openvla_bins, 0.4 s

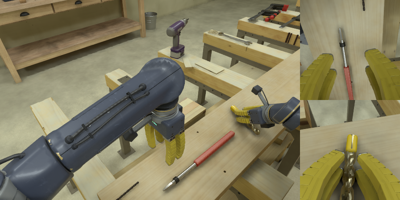R 380 59 877, -23 7 97, 94 -25 24, 19. L 40 138 581, 6 75 65, -63 -48 62, 50. Camera 668, -5 -79 -62

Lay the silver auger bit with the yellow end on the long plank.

128 130 130 127 128 128 105 128 128 128 128 128 128 114
